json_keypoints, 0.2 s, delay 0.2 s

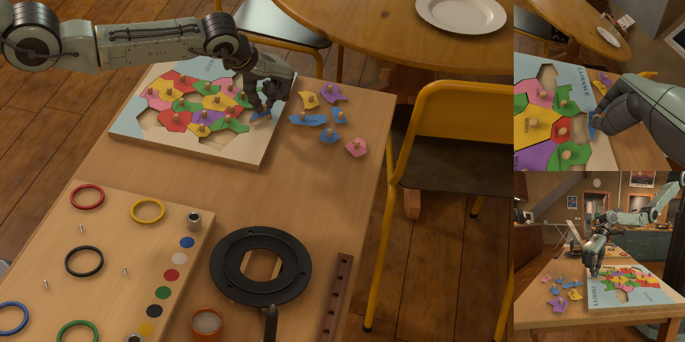R 715 438 52, 2 2 -100, 66 75 3, 0, tips 20 42 149, 22 68 150, 8 53 79, -14 50 70. Base. Camera 1003 -778 1019, -17 71 -68, 96 28 4
{"arm": {"points": [713.1, 435.9, 171.8, 708.8, 430.5, 51.6, 722.1, 445.6, 52.1], "thumb": [20.3, 41.6, 148.6], "index": [21.6, 68.5, 150.4], "middle": [7.9, 53.3, 78.8], "ring": [-13.8, 50.5, 69.8]}, "base": [0.0, 0.0, 0.000]}

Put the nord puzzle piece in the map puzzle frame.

{"arm": {"points": [713.1, 437.5, 169.4, 709.1, 431.3, 49.3, 721.8, 446.7, 49.7], "thumb": [21.3, 46.1, 147.4], "index": [22.2, 63.9, 149.0], "middle": [7.9, 52.7, 79.5], "ring": [-13.8, 50.4, 70.9]}, "base": [0.2, 0.0, 0.000]}
